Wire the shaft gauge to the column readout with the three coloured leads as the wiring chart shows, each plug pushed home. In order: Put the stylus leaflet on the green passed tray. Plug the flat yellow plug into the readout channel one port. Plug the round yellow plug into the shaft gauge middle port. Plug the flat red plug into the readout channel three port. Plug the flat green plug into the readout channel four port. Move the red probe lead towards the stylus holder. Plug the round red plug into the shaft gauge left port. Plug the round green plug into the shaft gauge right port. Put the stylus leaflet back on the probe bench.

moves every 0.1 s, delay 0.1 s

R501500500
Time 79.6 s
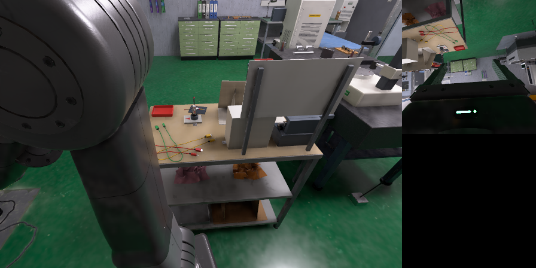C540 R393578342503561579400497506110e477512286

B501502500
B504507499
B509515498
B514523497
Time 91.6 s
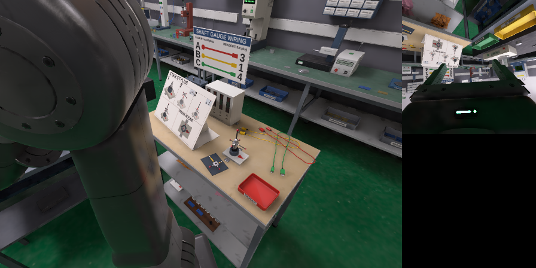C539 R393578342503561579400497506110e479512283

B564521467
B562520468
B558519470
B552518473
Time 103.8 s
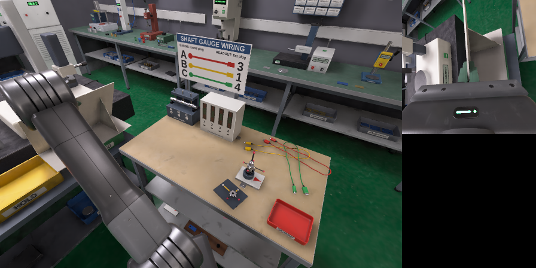C540 R356614444498571571572550452003e418549338

hold
R501498499
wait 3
R502499499500500501540
R502499500500500500540
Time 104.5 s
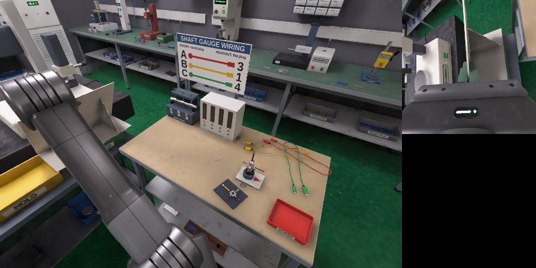C540 R356614443498571571572550452003e418549337

R502499500500500500540
R501499500500500500540
R501499499500500500538
hold
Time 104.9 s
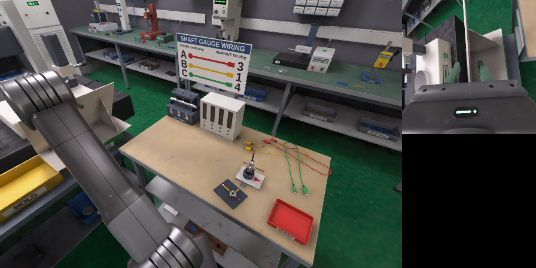C540 R356613444498571570572550452043e418550338

hold
hold
hold
R502497498
R502495495
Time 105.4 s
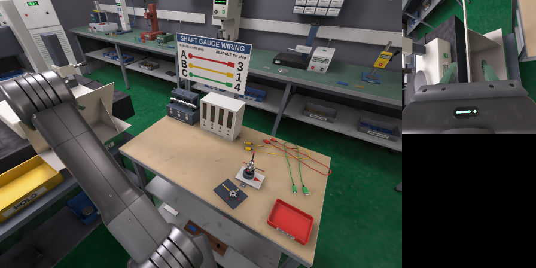C540 R356614444498571570572550452060e418550337

R502489492
R502481489
R502476489
R502474490
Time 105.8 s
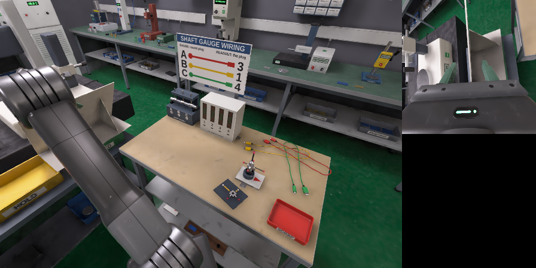C540 R356608440498571571572550452060e419547335

R501476493
R501482495
R502489497
hold
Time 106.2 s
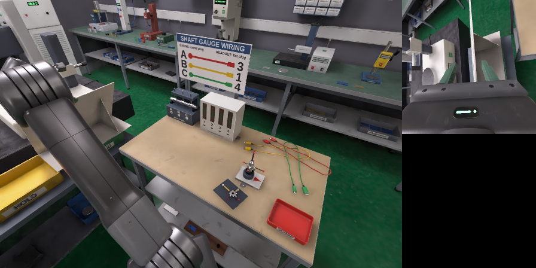C540 R356599438498571570572550452060e421543332

hold
R501499500
hold
R503499500500499500474
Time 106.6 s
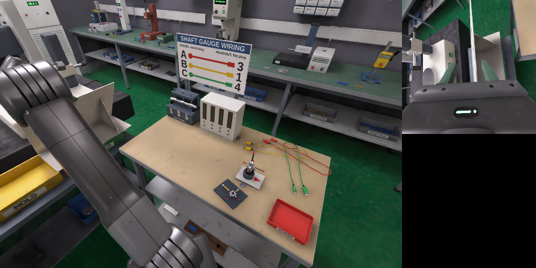C540 R356599438498571570572550452060e421543332

R509499502499497500500
R517498506498495499500
R527498509497491498500
R535498511497488498500
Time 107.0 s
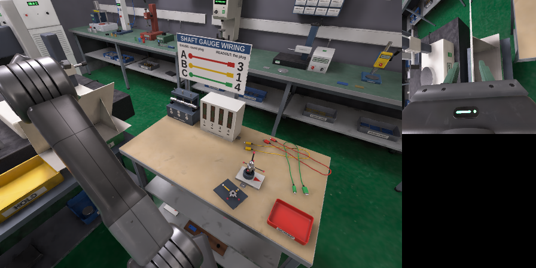C540 R361599440495572569575548455036e424541332

R545498512497486498500
R552498512498484497500
R558499512499483497500
R561501510499484497500
